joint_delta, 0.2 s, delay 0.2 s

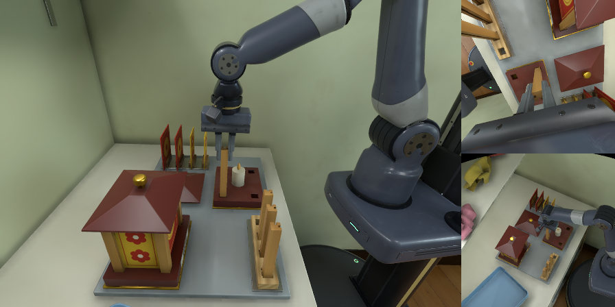R joints 7 28 89 0 62 -89, 491 -54 176, 1 -1 -100, 99 -14 1, 17. Torso joints 469. Base. Camera 563 449 477, -15 -85 -50, -99 15 4

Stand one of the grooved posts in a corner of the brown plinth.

R501518513500469500483 B500500500
